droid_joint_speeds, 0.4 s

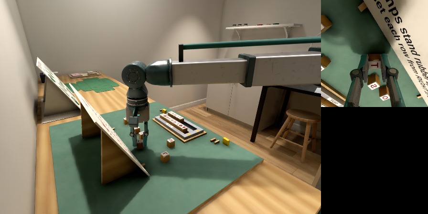R joints 38 87 172 175 0 -87 -96, 690 -493 45, 0 0 -100, 86 -52 0, 21. Torso joints 641. Base. Camera 899 -44 370, -51 -77 -38, -83 55 -1

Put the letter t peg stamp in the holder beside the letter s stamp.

[0.22, 0.14, -0.074, -0.074, -0.01, -0.15, -0.76, 0.87, 0.000, 0.000, 0.000, 0.000]
